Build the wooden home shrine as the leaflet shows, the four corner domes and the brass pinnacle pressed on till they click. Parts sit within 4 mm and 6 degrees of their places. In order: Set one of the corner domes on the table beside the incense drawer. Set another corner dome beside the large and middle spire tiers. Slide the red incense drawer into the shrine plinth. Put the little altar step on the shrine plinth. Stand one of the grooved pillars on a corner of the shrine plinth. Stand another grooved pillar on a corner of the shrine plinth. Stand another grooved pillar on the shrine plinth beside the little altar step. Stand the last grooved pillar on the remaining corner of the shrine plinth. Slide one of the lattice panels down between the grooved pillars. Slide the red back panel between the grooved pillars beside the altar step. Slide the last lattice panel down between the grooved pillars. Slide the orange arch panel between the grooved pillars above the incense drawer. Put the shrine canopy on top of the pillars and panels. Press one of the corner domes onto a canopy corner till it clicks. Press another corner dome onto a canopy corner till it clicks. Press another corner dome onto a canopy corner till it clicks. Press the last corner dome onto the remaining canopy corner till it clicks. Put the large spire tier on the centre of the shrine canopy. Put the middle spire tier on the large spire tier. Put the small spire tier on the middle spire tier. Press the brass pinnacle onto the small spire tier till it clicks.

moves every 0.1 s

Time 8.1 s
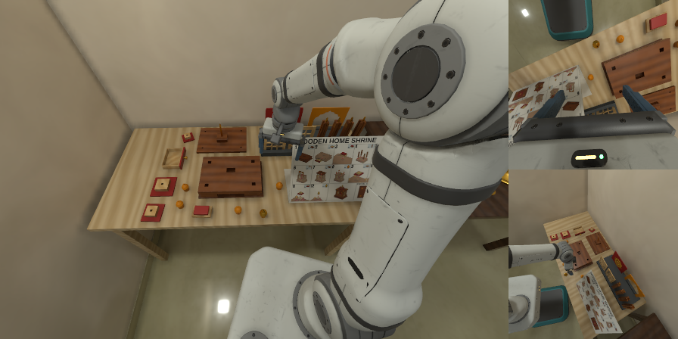C554 R521630365500600501404500526110e538520290

R500500500500500500460
R501505502501503500460
R502513504502509499460
R505523508503516499460
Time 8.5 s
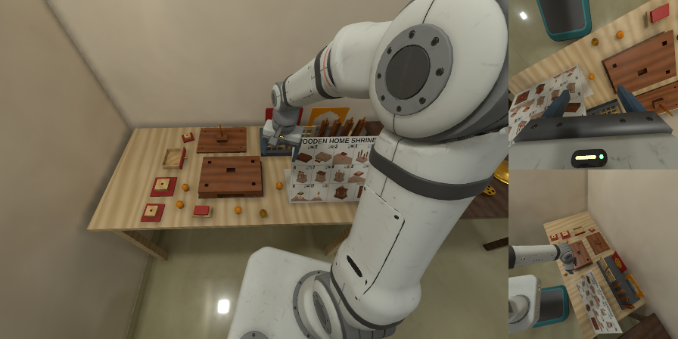C554 R522634367501600503406500535086e538520291

R507533511505522498466
R508539513505526497500
R508542513505527496500
R509542514505528495500
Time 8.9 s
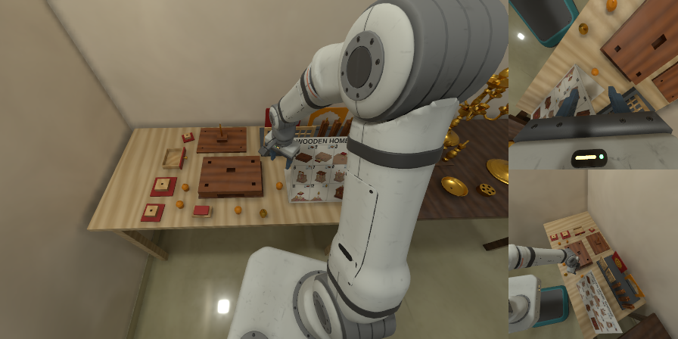C554 R525651372508599508426500568056e535525303

R510542513505529495500
R509545513505528494500
R509548512504527494500
R507549510503523495500
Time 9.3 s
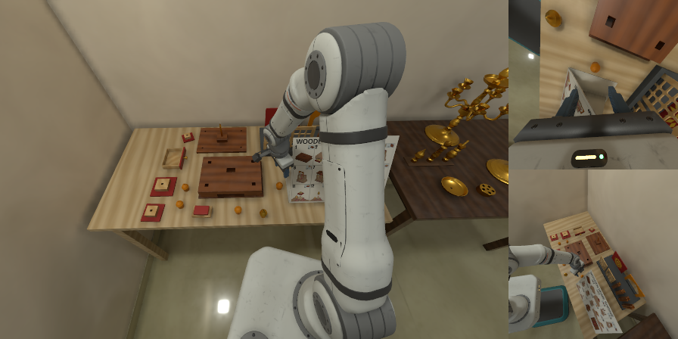C554 R529671378519598508459500591056e531536319

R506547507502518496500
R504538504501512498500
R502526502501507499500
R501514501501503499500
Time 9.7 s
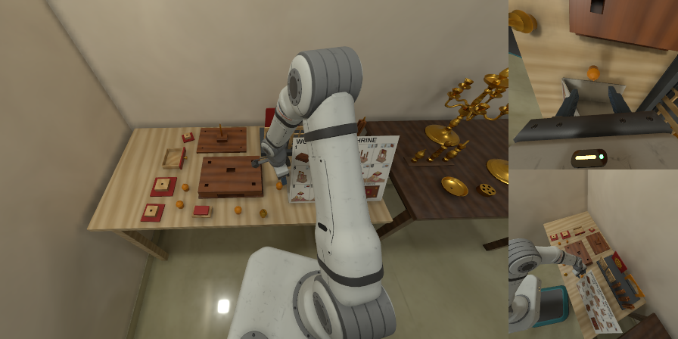C554 R531686379524597506474500597056e528547332

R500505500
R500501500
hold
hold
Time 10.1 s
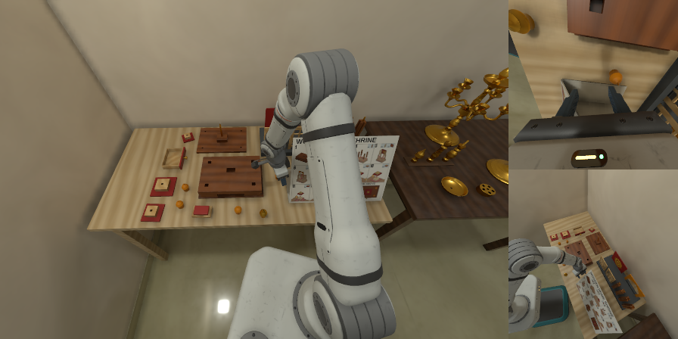C554 R531687380524597506474500597056e527549333

R500497500
R500487502
R500475505501501500500
R500460507
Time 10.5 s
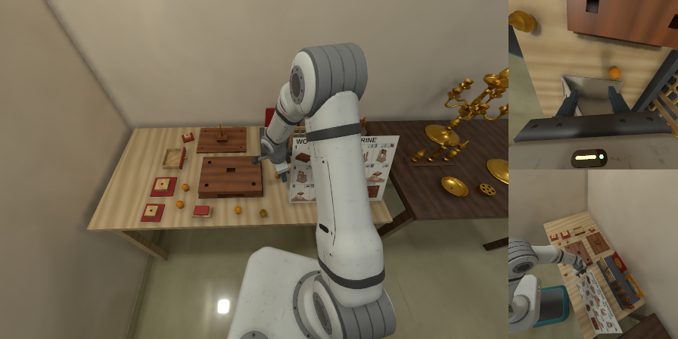C554 R531679381524597507475499597056e528545330

R500449509500500500500
R500447511
R500455511
R500476512
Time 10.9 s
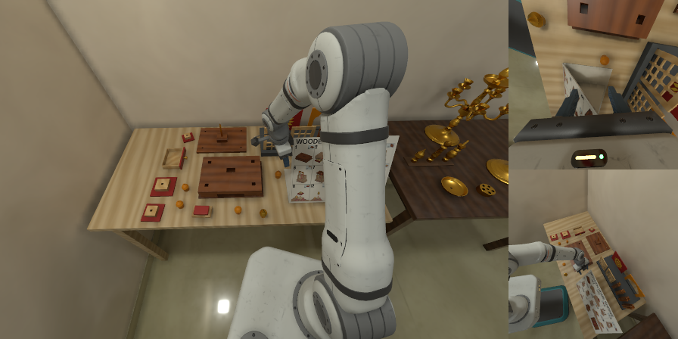C554 R531659386524597507475499597056e531536319

R500500513
R500528514
R499546513
R500552510
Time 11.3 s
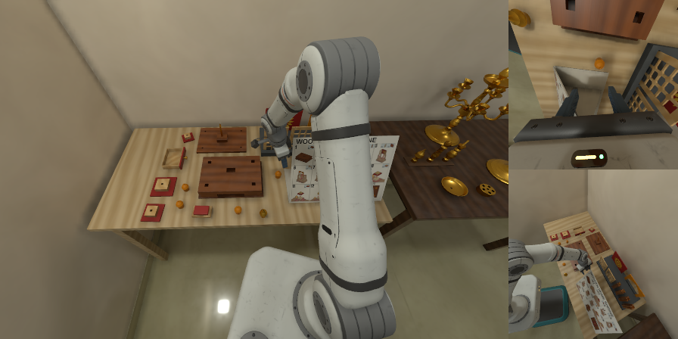C554 R531672391524597506475500597056e530542327

R500549509
R500537506500500501500
R500525504
R500512502
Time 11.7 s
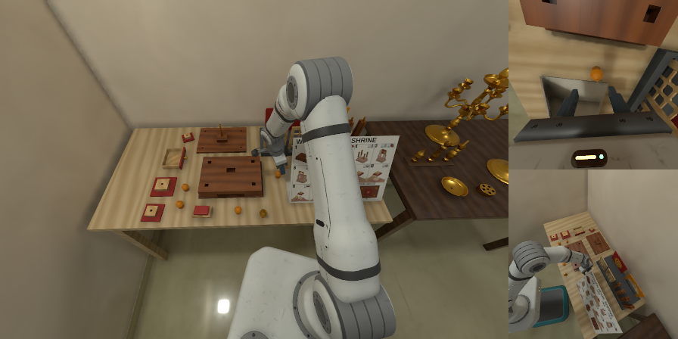C554 R531687393523597506475500597056e528553337

hold
hold
hold
hold
R500505503
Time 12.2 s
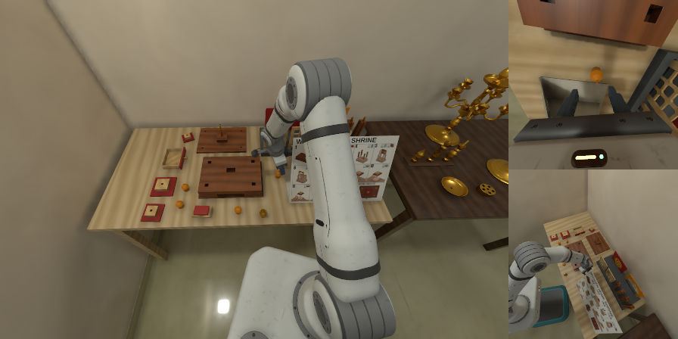C554 R531687394523597507475500597056e528554338

R499512506
R499521506
R500527504
R500527502
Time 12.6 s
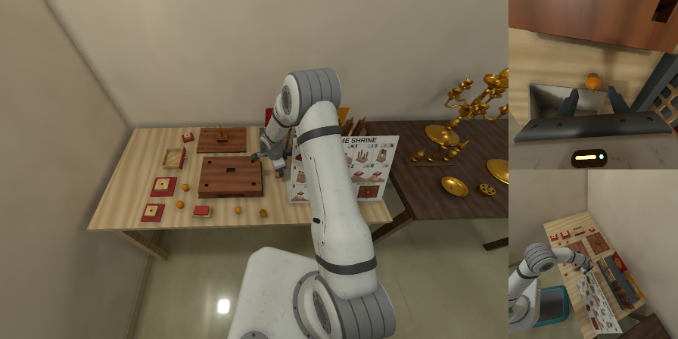C554 R530696396523597506475500597056e528561342

R500524500
R500518500501500500500
R500512500
R500506500
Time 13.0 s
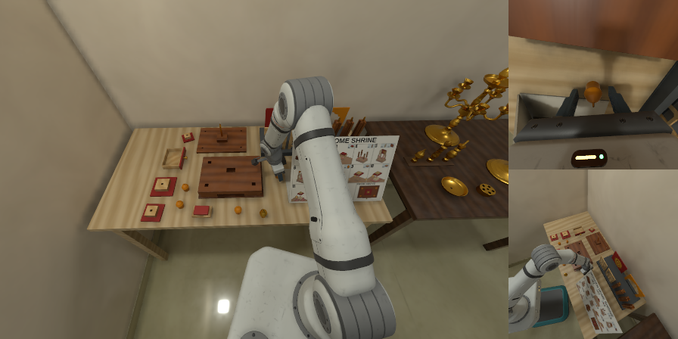C554 R530704396523597507475499597056e527567346

hold
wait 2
R500500499500500500460
R500500499500500500460
R500499500500500500460
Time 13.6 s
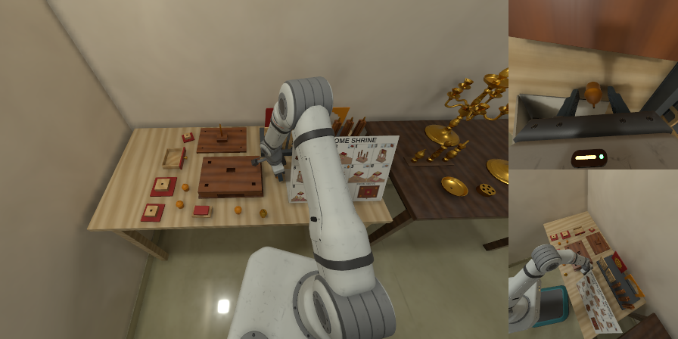C554 R530704396523597507475499597049e527567346

R500499500500500500460
R500500500500500500460
hold
hold
hold
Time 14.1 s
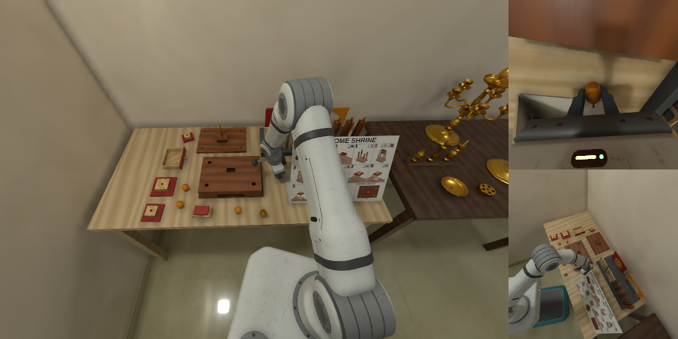C554 R530704396523597507475499597030e527567346

R498495500500499500500
R495485500500498500500
R487472500500495500500
R476462501500491500500
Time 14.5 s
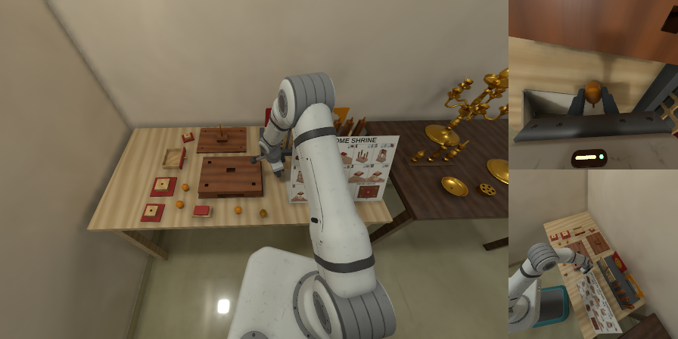C554 R528697396523597508471499596030e526562343

R464461501500486500500
R455466501500481500500
R448476501499478500500
R442488502500477500500
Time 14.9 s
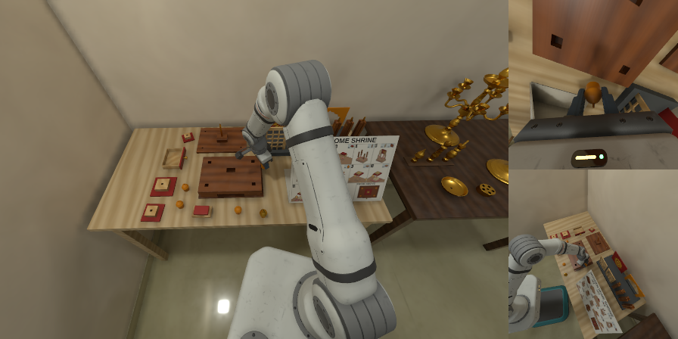C554 R512684397521597513451499587030e517554334

R439497502500476500500
R438500502500475500500
R438500502500475500500
R438500502500475501500
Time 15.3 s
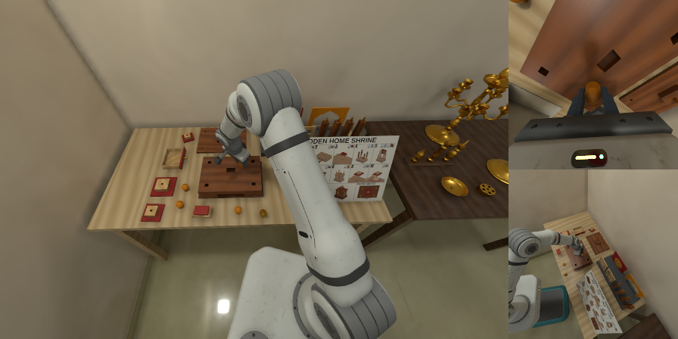C554 R483682398515597520420500560030e505557331

R438500502500475501500
R439500501500475501500
R438500501500475501500
R438500501500475501500
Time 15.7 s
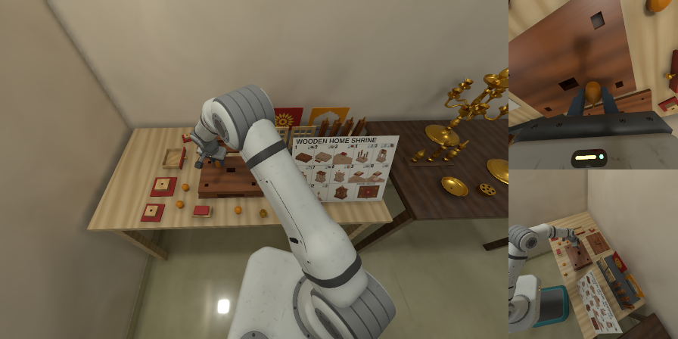C554 R456682398506597524404500527030e494564329

R438501501500475500500
R439503501500475500500
R444514501501477501500
R453530501501481501500
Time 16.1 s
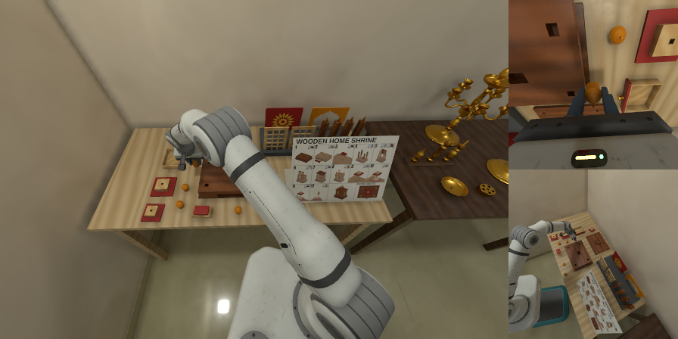C554 R430684399498597525400500491030e483575328

R466540501500486501500
R478539501500491501500
R488531500500495501500
R495522500
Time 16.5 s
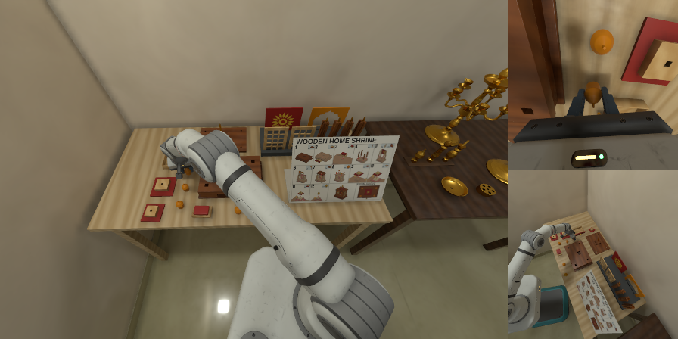C554 R419700399493597524403500475030e477592330

R500513500
R501505500500500500500
hold
hold
R501500500500500500526
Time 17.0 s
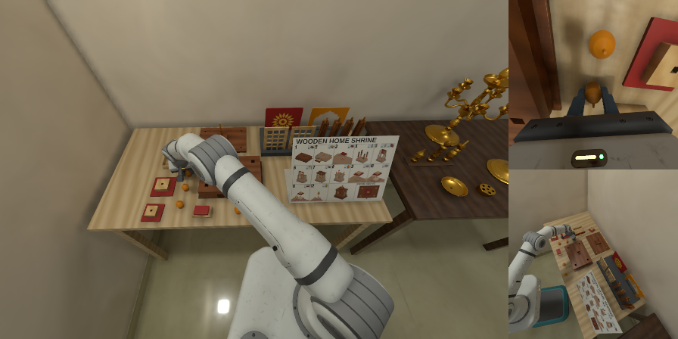C554 R418703399493597524403499475030e476594330

hold
hold
R500500500
hold
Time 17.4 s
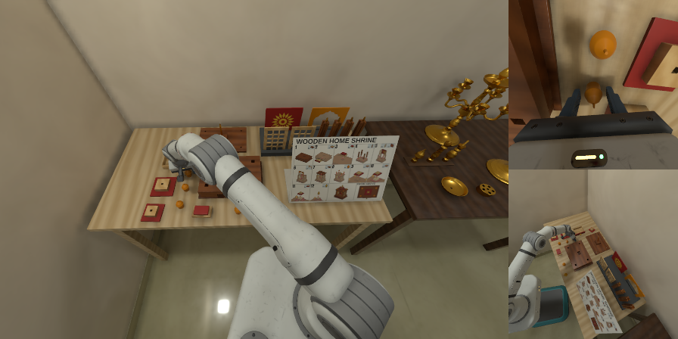C554 R419703399493597524403499475048e476594330

hold
R500493500
R500481500
R501470500
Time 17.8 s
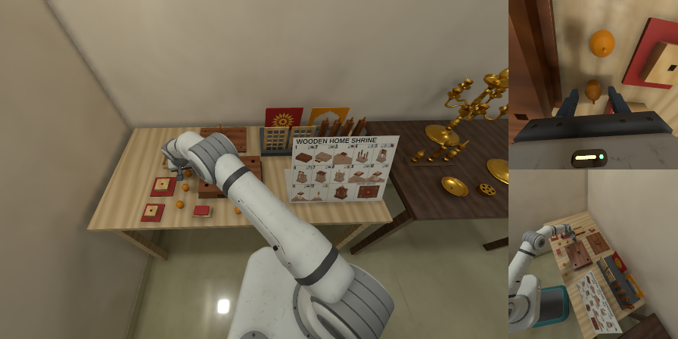C554 R419700399493597524403499475056e477592330

R503466499
R512468494
R527472488499500499500
R543479482498501499500
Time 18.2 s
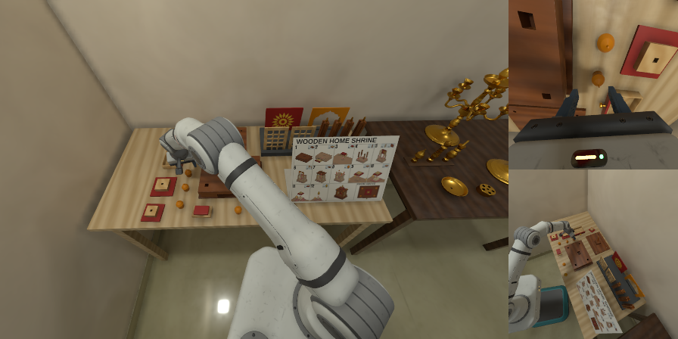C554 R424687396493597524403500475056e481577327

R553487478497501499500
R558494476496501499500
R559497475496501499500
R560499475497501499500
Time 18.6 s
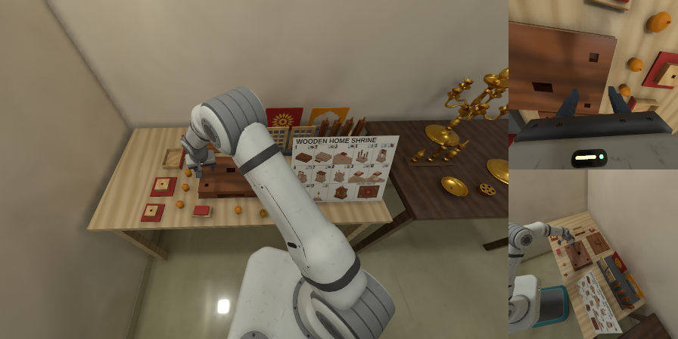C554 R448683386494598519403499476056e492559325

R560499474497501499500
R560498474497501499500
R559498475497501498500
R559499475496501498500
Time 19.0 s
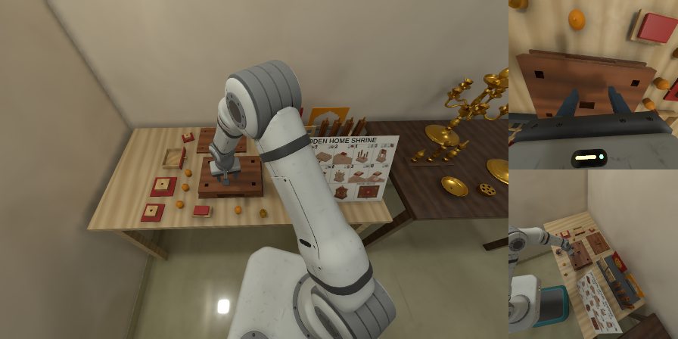C554 R474683375496599516403499478056e505548322

R559499475496501499500
R559498475497501499500
R559498475497501499500
R559498475497501499500
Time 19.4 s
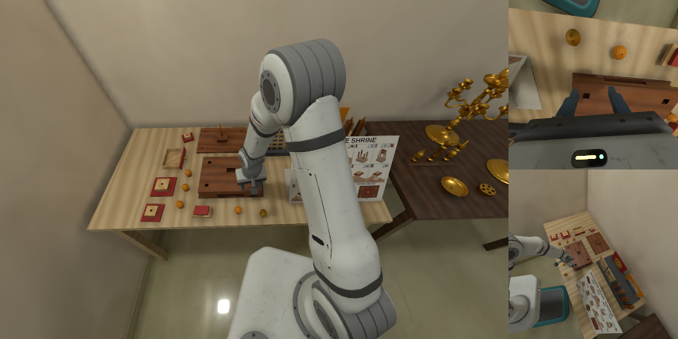C554 R499682364497599511402499479056e518540321

R559499475497501499500
R559498475497501498500
R559498476497501498500
R559499475496501499500
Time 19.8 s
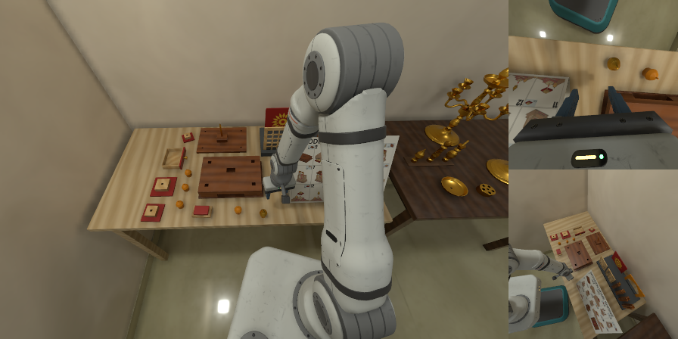C554 R525682353499600507402500480056e532535319

R560499475496501499500
R557498476497501499500
R553498478497501499500
R544499482
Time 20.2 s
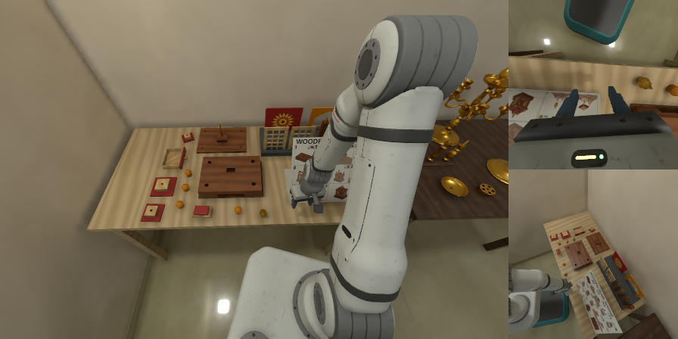C554 R547681344499600503402500482056e548533317

R532500488498500499500
R518500493
R507500497
hold
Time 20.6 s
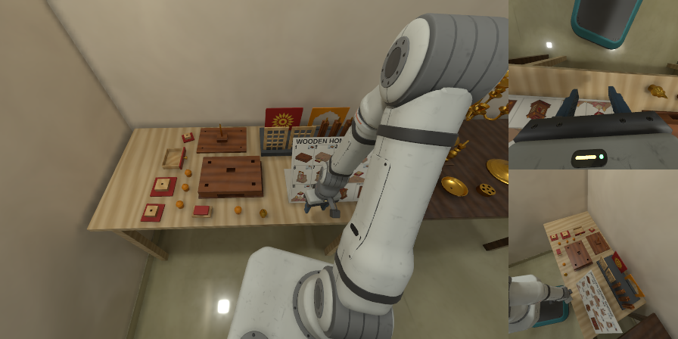C554 R559681339500600501402500482056e555532315

hold
hold
hold
B501500502
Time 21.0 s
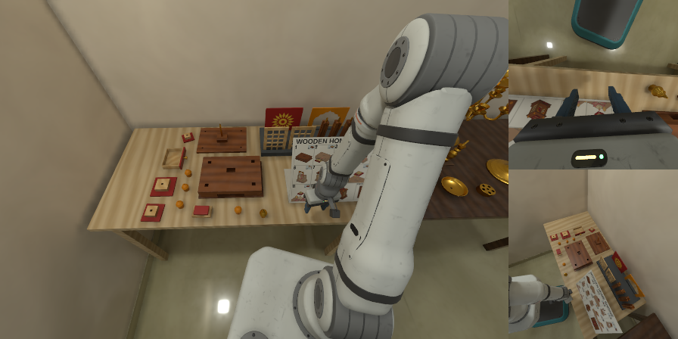C554 R559681339500600501402500482056e555532316

B502500510
B504500522
B507500536
B509501550
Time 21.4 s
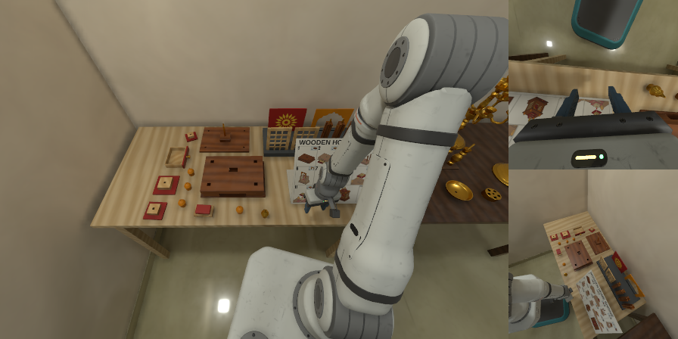C554 R559681339500600501402500482056e555533316

R499500501 B511501564
B513502575
B516504586
B518505594
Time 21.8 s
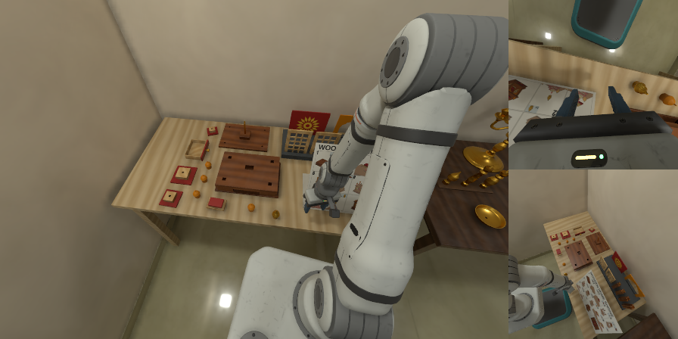C554 R558681339500600501402500482056e554533316

B517504601
B518507602
R499500501 B519510598
B517509595
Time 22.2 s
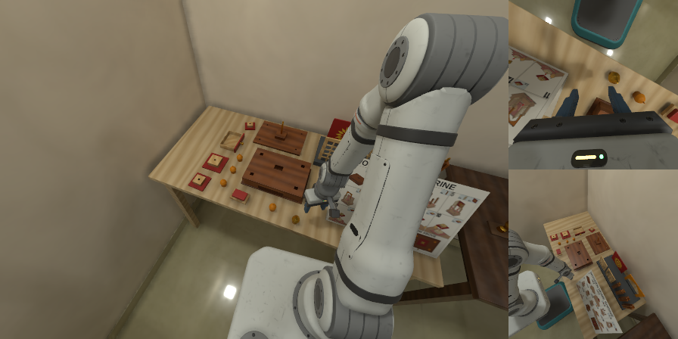C554 R559681339500600500402500482056e555532315

B515510591
B517516576
B514516570
R501500499 B511514565
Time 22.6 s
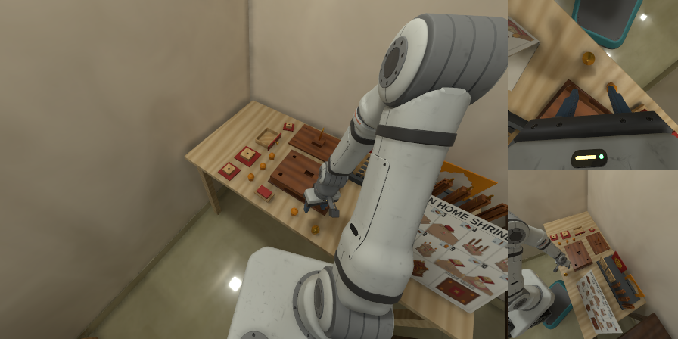C554 R559681339500600500402500482056e555532314

B512519551
B512521540
B511520536
B510521527
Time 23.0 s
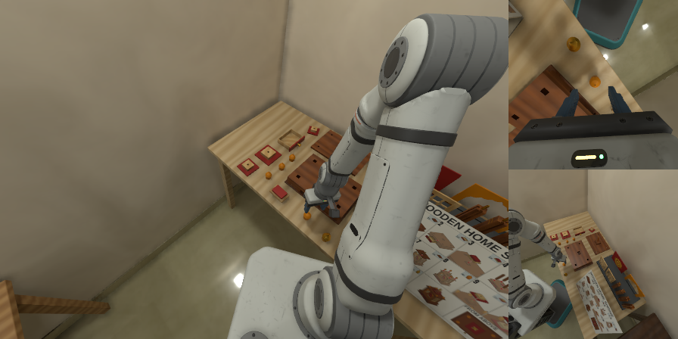C554 R558681339500600500402500482056e554533316

B508523512
R500501501 B505522504
hold
hold
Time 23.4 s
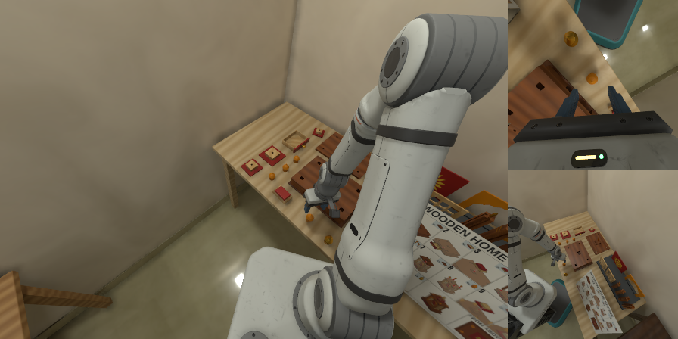C554 R558681339500600501402500482056e554533316

R500500501
hold
hold
hold
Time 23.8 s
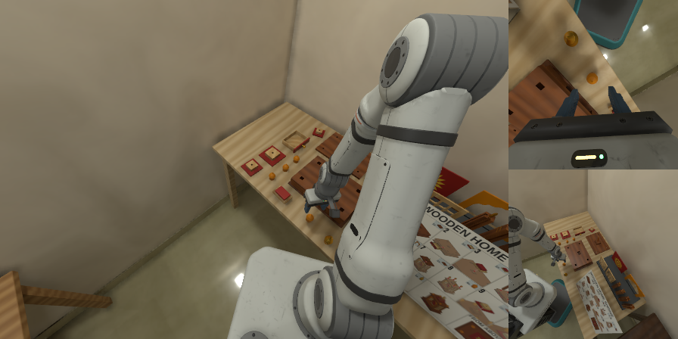C554 R559681339500600500402500482056e555532316

R500501500 B500500500
R501506500
R501512500
R502521501
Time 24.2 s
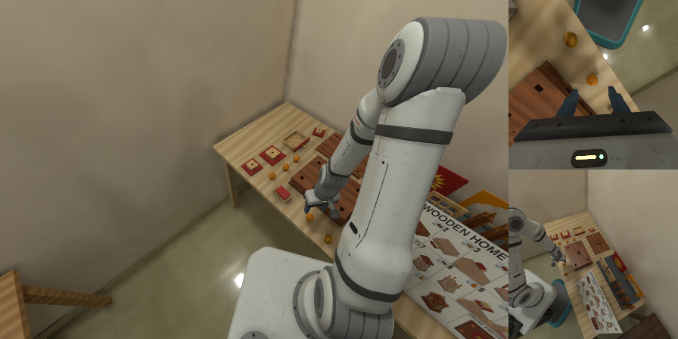C554 R559683339500600501402500482056e555534319

R501527501
R501531500
R500531501
R500528500
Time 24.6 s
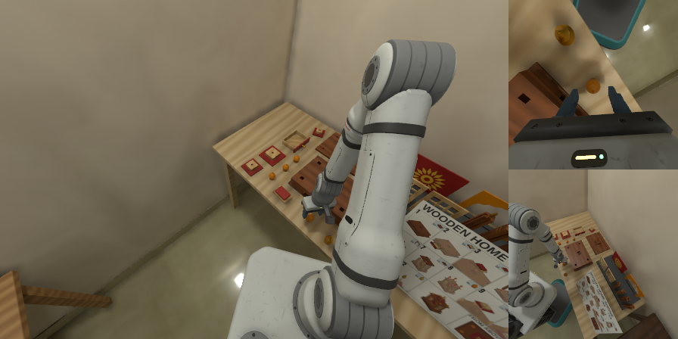C554 R559696340500600500402500482056e558545330

R500523500
R500517500
R500511500
R500505499
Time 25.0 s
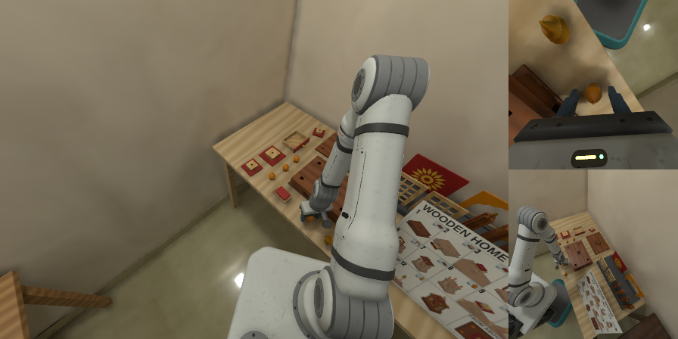C554 R559704340500600500402500482056e559553337

hold
R500500500
hold
R500500500500500500460
R500500500500500500460
R500500500500500500460
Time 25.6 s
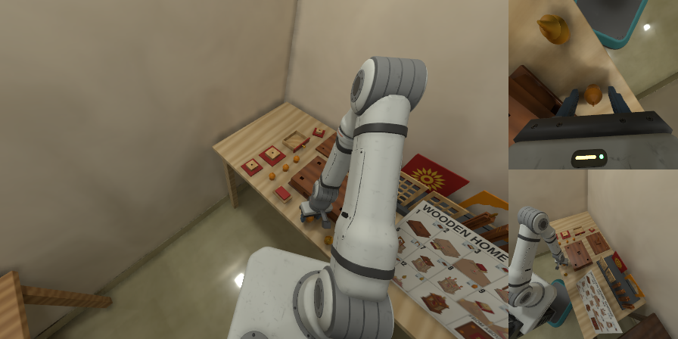C554 R559705340500600500402500482052e559553337

R500499500500500500460
R500499500500500500460
R500500500500500500466
hold
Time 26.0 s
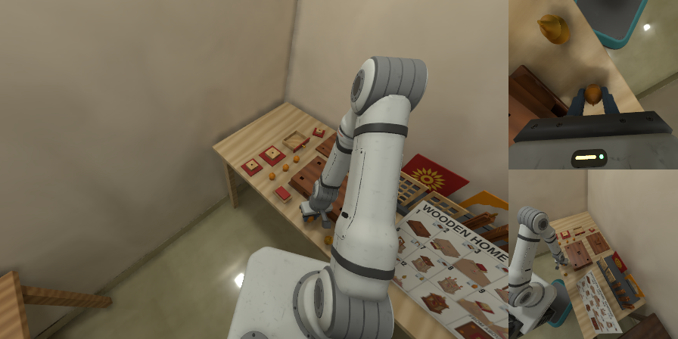C554 R559705340500600500402500482030e559553337

hold
R500499500
R498491503
R494483508
R487477519
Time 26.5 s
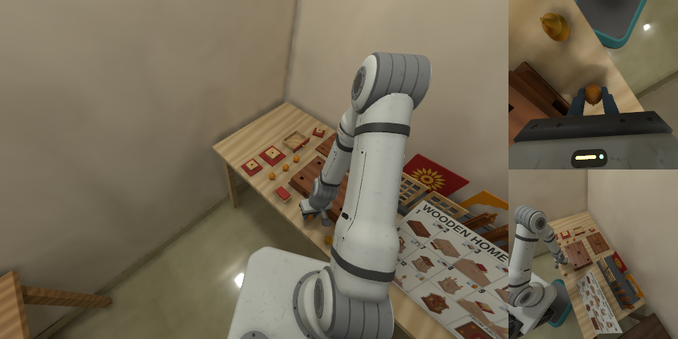C554 R558701341500600501402500482030e557550335

R480474530
R475472539
R472472543
R470477546
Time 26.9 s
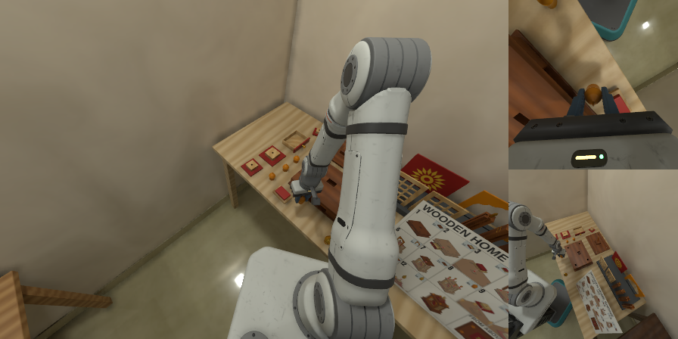C554 R548689357500600500402500482030e547542329

R469483547
R468491549
R467497550
R467501550
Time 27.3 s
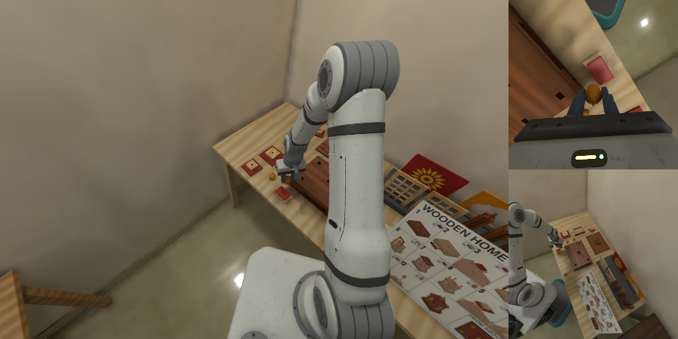C554 R534684378500600500402500482030e538545332

R467502550
R467503550
R467505550
R468508550
